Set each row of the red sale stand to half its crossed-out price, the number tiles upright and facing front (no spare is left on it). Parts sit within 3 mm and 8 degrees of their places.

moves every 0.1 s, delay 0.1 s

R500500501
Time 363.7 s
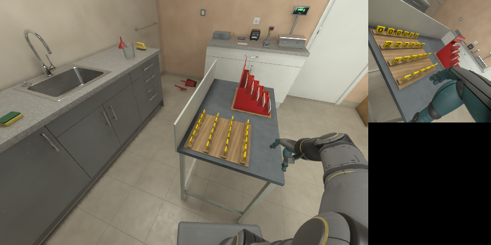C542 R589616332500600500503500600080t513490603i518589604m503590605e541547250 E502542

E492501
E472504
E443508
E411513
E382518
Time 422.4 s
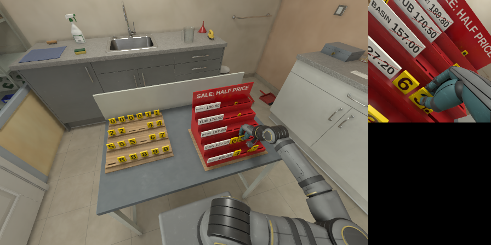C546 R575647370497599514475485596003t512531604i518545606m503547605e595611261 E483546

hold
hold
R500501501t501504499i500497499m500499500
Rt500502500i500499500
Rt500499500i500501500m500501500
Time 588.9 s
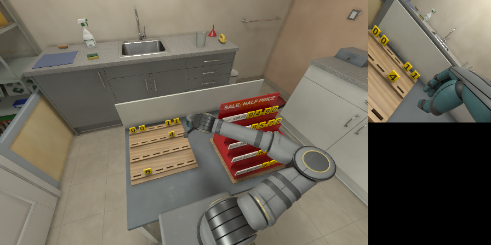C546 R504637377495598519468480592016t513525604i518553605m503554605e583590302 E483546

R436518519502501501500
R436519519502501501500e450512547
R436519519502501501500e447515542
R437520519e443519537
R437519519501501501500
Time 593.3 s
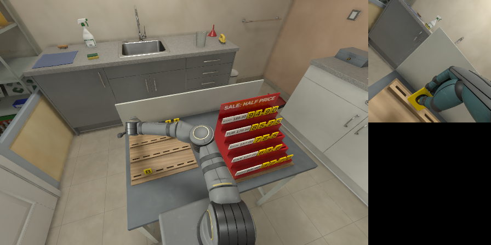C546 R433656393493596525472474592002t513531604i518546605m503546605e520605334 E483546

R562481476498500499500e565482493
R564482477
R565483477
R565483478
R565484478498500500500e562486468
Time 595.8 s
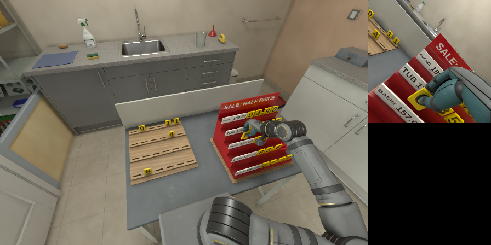C546 R576629361495598517471482594002t513531604i518546605m503546605e593609254 E483546

R568506507499500499500e504506518
R568507507e504506521
R566509507499500499500e504505525
R565511507499500499500
R560513507
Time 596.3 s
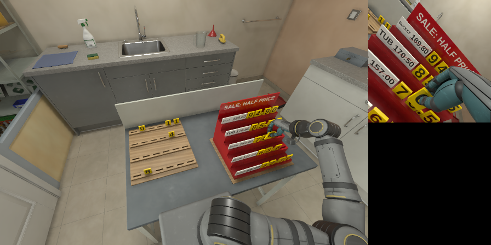C546 R606632363494599516471483594002t513531604i518546605m503546605e595613261 E483546

R556515506
R547518504
R539520502
R525523500
R514524498
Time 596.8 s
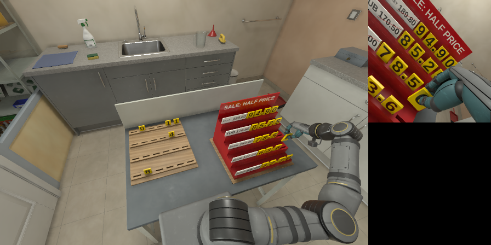C546 R629639365494599516471483594002t513531604i518546605m503546605e595613274 E483546

R505522498e500512501
R501518499499501499500e500510499
Re500507500
R499505501
hold
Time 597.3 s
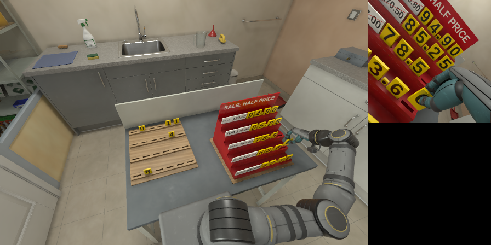C546 R633648364495599515471484594002t513531604i518546605m503546605e595617275 E483546

hold
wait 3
R498499500
hold
hold
R499500501
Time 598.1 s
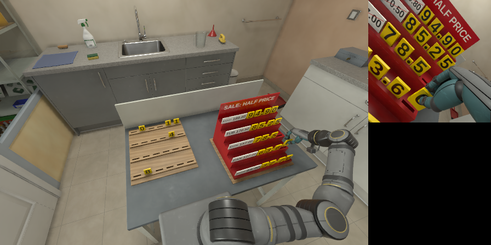C546 R632648364496599515471484595002t513531604i518546605m503546605e595618275 E483546

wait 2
R498505502499498500500
R498511502498496499500
R498513502
R499513501
R499511501
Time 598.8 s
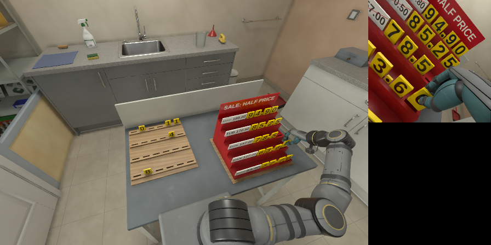C546 R632651365496599513468486594002t513531604i518546605m503546605e595618276 E483546

R499511501
Rt501506498i499496499
R500504501
hold
hold
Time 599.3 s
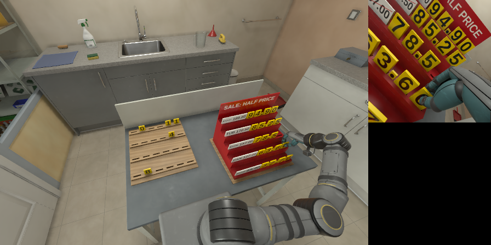C546 R632655365496599513468486594002t513531604i517546605m503546605e595620276 E483546

hold
hold
hold
R499500500t501504499i500498499
Rt500501500i500499500m500499500
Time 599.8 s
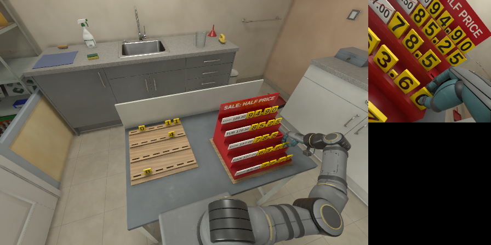C546 R632655365496599513468486594002t513531604i517546605m503546605e595620276 E483546

Rt500499500i500501500m500501500
Rt500499500i500502500m500502500
R500499500t500498500i500502500m500503500
R500498500t500497500i500503500m500503500
R500495500t500495500i500507500m500507500
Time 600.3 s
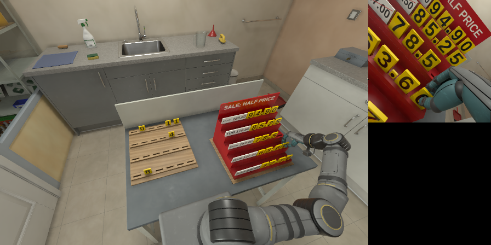C546 R632656365496599513468486594006t513529605i517548606m503547605e595620276 E483546

R499492500t500497500i500506500
R499487500
R498483499
R488481497
R475481495e501499478
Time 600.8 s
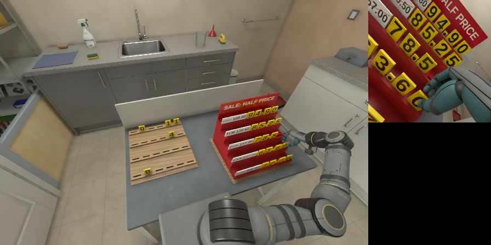C546 R632652364496599513468486594016t513525605i517554606m503554605e595618276 E483546

R461482492e500502468
R451482490e498504464
R443484488
R437485487501500501500
R433488487
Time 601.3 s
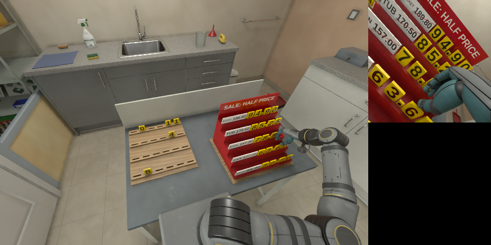C546 R616644361497599513468486594017t513525605i517554606m503554605e595618263 E483546

R431489488e493499469
R431490489e494498476
R431490490501500501500
R431492492
R430493494501500502500e497492491
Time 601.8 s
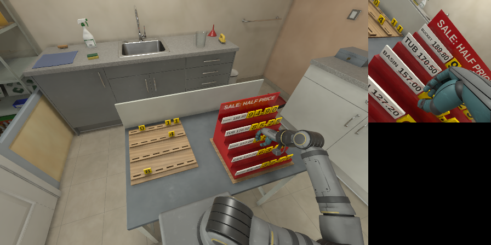C546 R587638355496599515469485594017t513525605i517554606m503554605e592615250 E483546

R430495498501500502500
R430496501
R431498506502500501500
R431500512e508478530
R433502518502500501500e509478543
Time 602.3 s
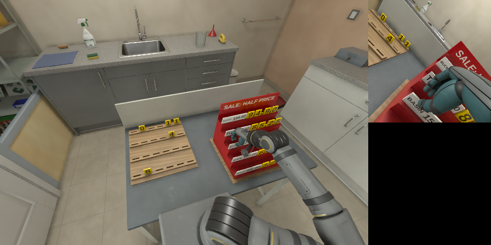C546 R557636354495599516469483594017t513525605i517554606m503554605e592609250 E483546

R434505523e508480557
R436507526502500501500
R436509528502500501500
R437510528502500502500
R437512528e484495575
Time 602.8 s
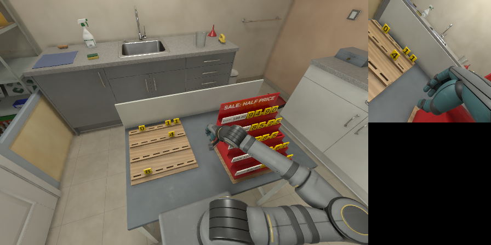C546 R528638363495598518469481593017t513525605i517554606m503554605e595600274 E483546

R438513528502501501500e476500575
R438514528502501501500e470505572
R438515529502501501500
R438516529502501501500
R439517528
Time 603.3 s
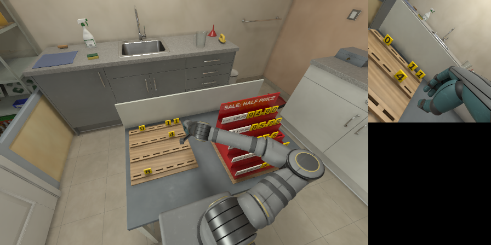C546 R501644375493598521470478593017t513525605i517554606m503554605e584599305 E483546

R439517528502501500500
R439517528e446513544
R439517529e443515538
R439517529501500501500e440516532
R440517528501501501500e440515525
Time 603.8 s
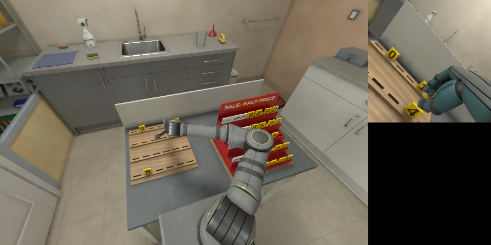C546 R474651387493597523471476593017t513525605i517554606m503554605e561603327 E483546

R441517528e439516519
R441518528501501500500e437516513
R444517527e436516508
R449516525501500500500
R457514521
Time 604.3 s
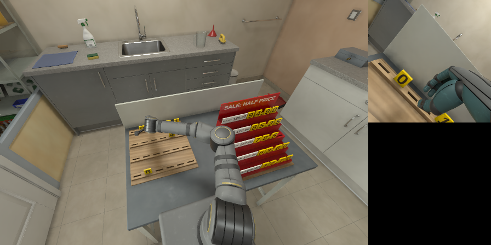C546 R447658399493597524471475593017t513525605i517554606m503554605e533610335 E483546

R466511517
R480507511
hold
R499501503
hold
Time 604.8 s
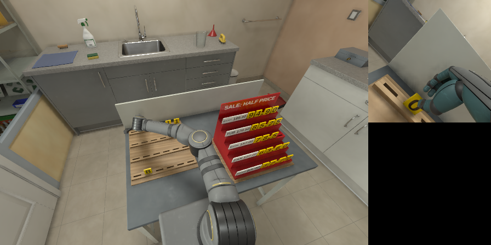C546 R433662405493597524471475592017t513525605i517554606m503554605e516613334 E483546

hold
R502510501501501500500t500503500i500496500m500497500
R503519502t500505500i500494500m500494500
R503520501t500505500i500494500
R502513501t500505500i500493500m500494500
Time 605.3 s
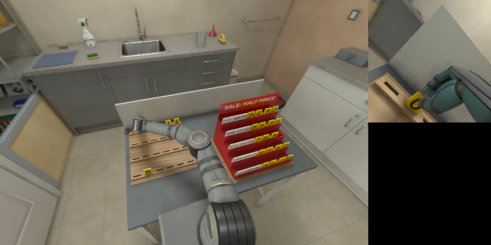C546 R433665405493597525472474592012t513527605i517551606m503552606e515614334 E483546

R501505500500500501500t500505500i500493500m500494500
Rt500503500i500494500m500494500
R501498500t500502499i500496498m500499499
R501495501t500506498i500495498m501500499
R501489501i500497498
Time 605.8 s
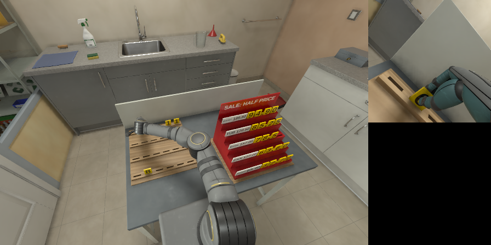C546 R434668406492596525472474592003t513529605i518545606m503545606e515616334 E483546

R502483500m500499499e505496501
R510480495
R520479491
R532478485
R540478481
